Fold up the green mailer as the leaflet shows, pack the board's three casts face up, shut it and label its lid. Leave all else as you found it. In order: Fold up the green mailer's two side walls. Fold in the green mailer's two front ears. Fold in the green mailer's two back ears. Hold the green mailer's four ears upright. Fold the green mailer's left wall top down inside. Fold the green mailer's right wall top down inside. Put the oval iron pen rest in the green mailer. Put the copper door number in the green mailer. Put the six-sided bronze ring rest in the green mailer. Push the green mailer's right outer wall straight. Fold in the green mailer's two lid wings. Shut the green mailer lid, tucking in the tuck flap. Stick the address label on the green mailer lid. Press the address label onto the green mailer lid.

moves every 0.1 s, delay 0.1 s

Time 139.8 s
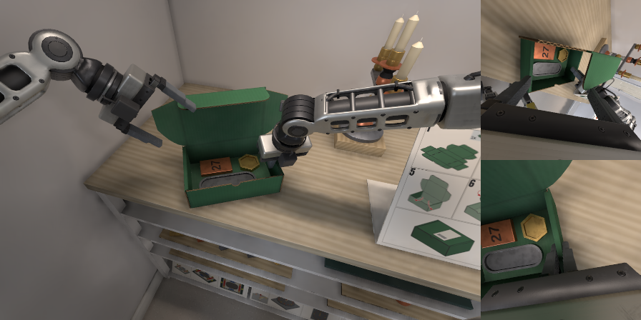C545 R522608353492594533597500523009e591533311 L466575346566573515572432515110e399548274 E488546

L495527519
L495519518499500501497
L495498500500501501500
R500498500500500500506 L493478481500504501496e484489491
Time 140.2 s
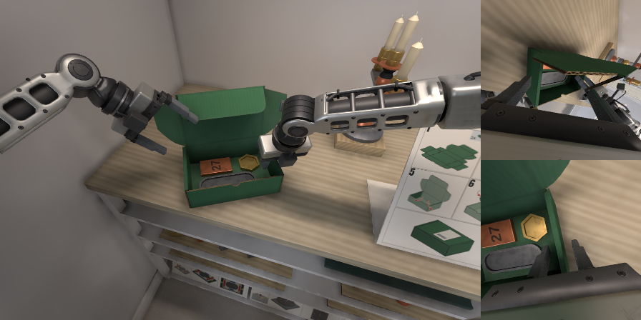C545 R522608353492594533597500523042e591533311 L464584352566574514572433515107e403550276 E488546

R502489496499500502500 L484468474502511501500e480484488
R505478494497499505507 L475469477506518502496
R510467497496494508500 L473476491516525504500
R514460501497486510500 L475483504526530505496
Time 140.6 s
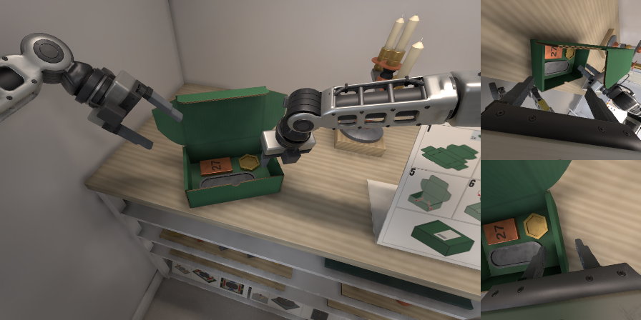C545 R524603351489594531597504524055e595531309 L458574343566575507575434502099e397545272 E488546

R516460510499476510500 L479489513530531505500
R517465518500469510504 L481492516530530505496
R518469522501467509500 L485495516528527505500
R518470523502466509500 L489497514524523504496
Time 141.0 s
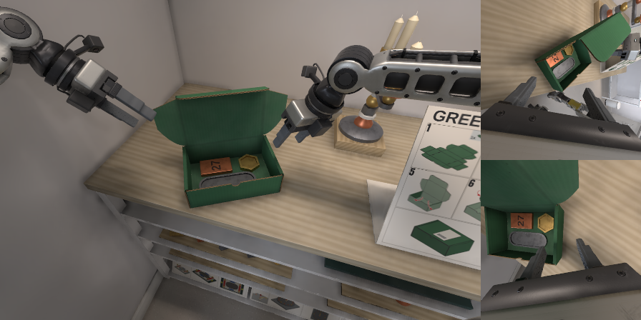C545 R531585356464591519580519557059e607528300 L447568348563577510565455439091e397542274 E488546

R516470522503465509500 L494497513520520503500
R510473523506464510500 L500499513516517503496
R503478524508463510500 L504501513513515503500
R495486524511464509500 L506502513512515502496
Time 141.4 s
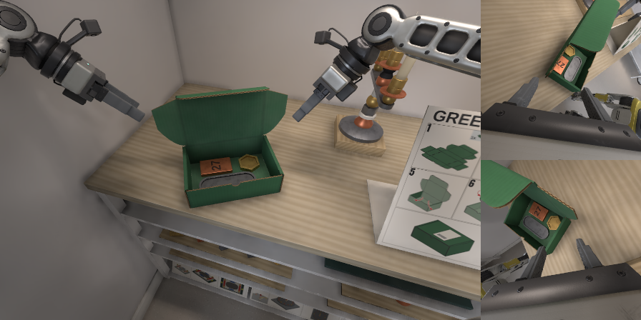C545 R536574365448585503544524586059e604529302 L445567353563576514548476415083e400542276 E488546

R488491523514467508497 L506502513511514502500
R486494522514470507500 L505502512510513502496
R487494521513473507500 L505502511510512502500
R491496514509482505500 L504502507507508502496
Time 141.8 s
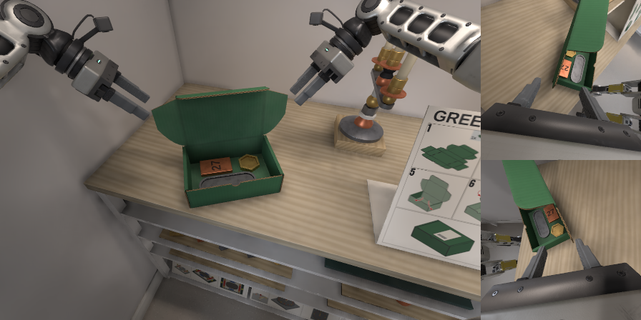C545 R532569376438578487489508599056e583531315 L448568359563576512527494404075e407540282 E488546

L502501503503503501500
L500500500501500500496
hold
L499500500499500500496
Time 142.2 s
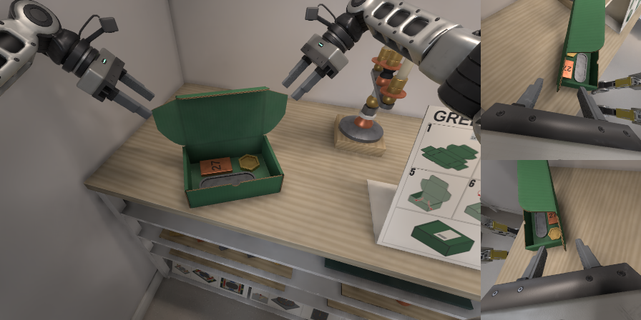C545 R530568378437576485478502598056e579531316 L448568360563577513522499402067e408540282 E488546

hold
L501500500500500500496
L501500500
L500500500500500500497
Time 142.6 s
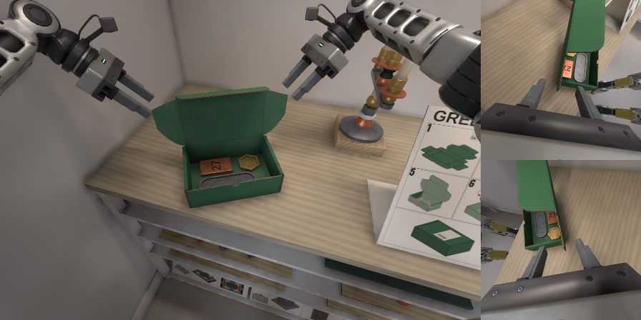C545 R530568378437577485478502598056e579530316 L448568360563577513522498402059e408540282 E488546

R500501500500500500487 L500500500500500500484
R495506500 L505506501
R489514499500499500483 L511514502500499500487e502504501
R485518498 L515519503
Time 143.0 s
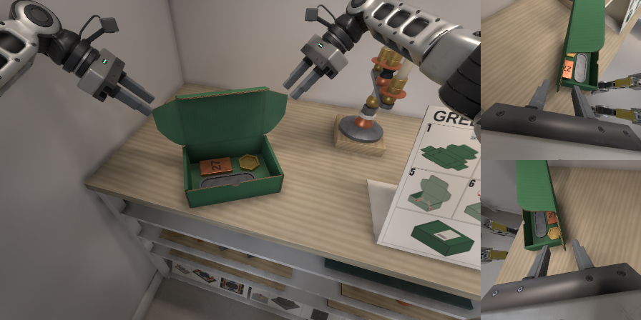C545 R529570378437577485478502598031e579532316 L450570360563577513522498402031e409541283 E488546

R485519497500499500470 L516519503500499500470
R489512498 L511513502500500500500
R495506499
R495506499499500500500 L504505501
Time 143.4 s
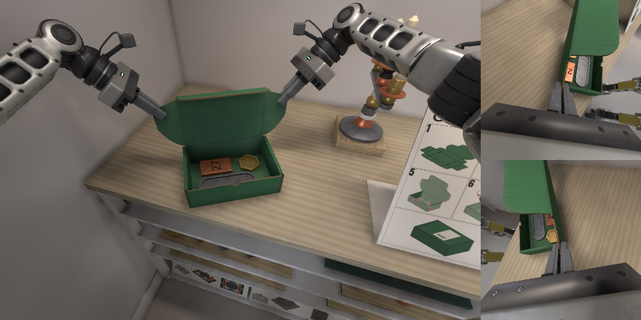C545 R525575378438577485478501597002e578534317 L454575361563577513523498403002e410543283 E488546

hold
R495506498500507499500 L505505499500492500500
R495506495500517499500 L506505497500482501500
R496506491500524499500e544501480 L507505494500476501500
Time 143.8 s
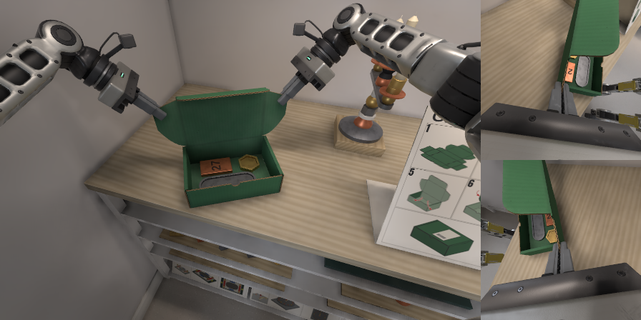C545 R525575377437577487482502598002e581534316 L454575361562577516527498404002e408544282 E488546

R495506490501528499500e544497475 L509505493500472501500
R494506489501531499500e538495475 L510505492500469501500
R493507488501532500500e530494478 L511506491501468501500
R493507488502532500500e522490483 L511506491501469501500
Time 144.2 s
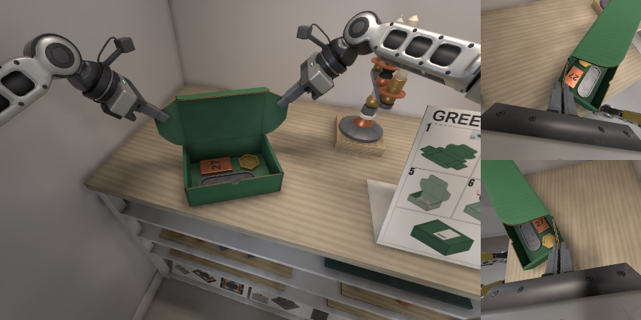C545 R525575374438577515523499597002e599533306 L456575358549577541564500423002e397547273 E488546

R492507489502531501500e514492488 L512506491502470500500e498503498
R492508490501529501500e507499494 L512506492502471500500e501501501
R492508490501529502500e501509499 L512507494502471499500e513508509
R492508490502530503500e495517504 L512507495503471499500e519512513
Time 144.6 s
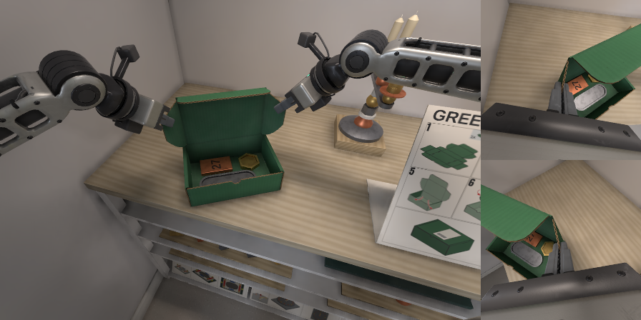C545 R523575369451575545564496577002e607530300 L459575354524574562592504460002e395547271 E488546

R492509491503530503500 L512507495504470498500
R492509492503531504500 L512508496505469497500
R492509492504531506500 L511508496506470497500
R493510493505529507500 L510509496507472496500
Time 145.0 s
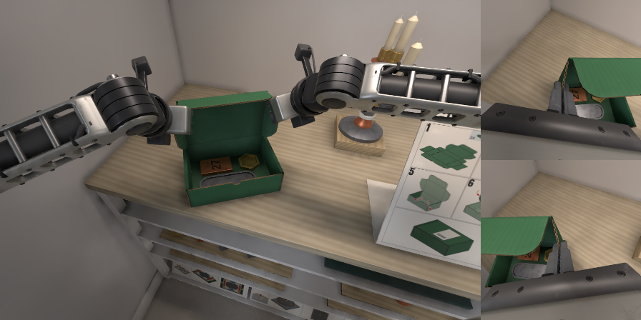C545 R520576364473569567592497540002e603537303 L464576351495569573600502505002e405553277 E488546

R497513491509520507500 L508512493510480497500
R501516488513511506500 L506516488514489500500
R504519485516504505500 L504519485517497502500e499516491
R505521486517500504500 L502521485518501504500e495515489
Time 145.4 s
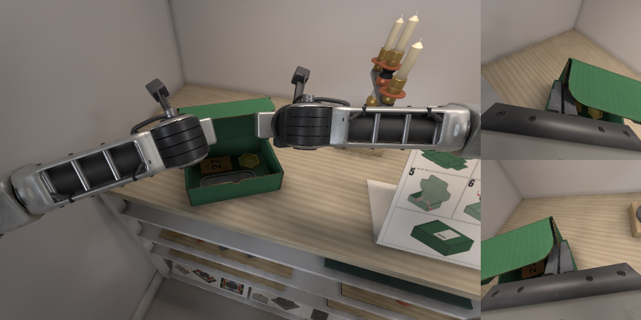C545 R518579359488554583599504512002e596545306 L468579348474555579594496534002e415560280 E488546

R505522487517498502500 L501522486517503505500e494515488
R505522489516497501500 L500523488516503505500e496515488
R504521491514497500500 L500521490513503505500
R504518494511497500520 L499519493510503504500
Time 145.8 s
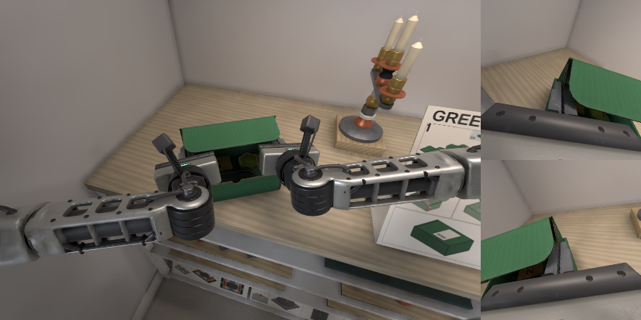C545 R520587353483528594599506516002e599554301 L469586341473528592595495529002e413566276 E488546

R502513497506498499500 L499514496505502502500
hold
hold
R501500499
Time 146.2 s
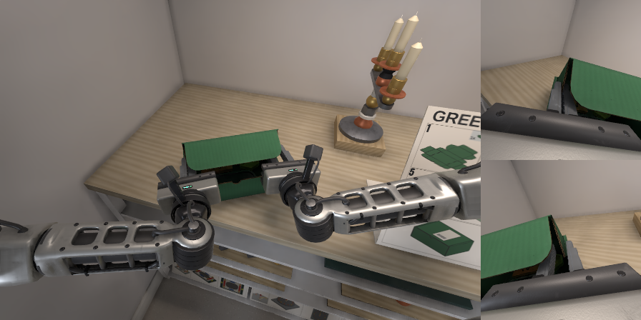C545 R521592351480517596598504520022e600558298 L469591339475516595596496526002e413569273 E488546

R504498486501500500500e504498498
R509496470e510499492
R521496476496498499500e524487484
R532499494487497499504e538469477
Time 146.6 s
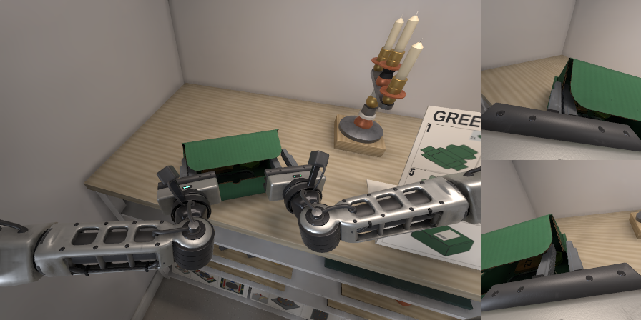C545 R523590345480516597598504520022e602558296 L469591339475516595596496526002e414569273 E488546

R528497509481495496500e534461479
R515492515479494493500e522464487
R506489516478493491500e512467495
R502488516478491490512
